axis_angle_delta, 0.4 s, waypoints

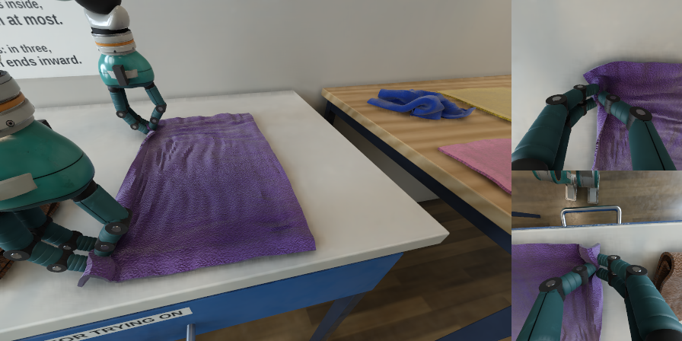R 324 168 845, -1 0 -100, -16 99 0, 0, tips 0 -9 144, 12 5 147, -12 6 146. L 631 218 846, 8 2 -100, 15 -99 -1, 0, tips 0 9 146, 12 -4 146, -12 -4 147. Base. Head -3 39. Camera 194 -5 1055, 78 -4 -63, -5 -100 0

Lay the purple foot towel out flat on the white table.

right position: 0.0 0.1 -0.1; thumb: 0.0 1.2 -0.7; index: 0.0 -0.9 -0.6; middle: 0.0 -0.8 -0.6
left position: 0.0 0.2 0.0; rotation: 0.94 -0.32 -0.13 0.1; thumb: 0.0 -1.4 -0.9; index: 0.0 0.7 -0.5; middle: 0.0 0.9 -0.6
base: 0.0 0.0 0.0
head: 0.1 0.0
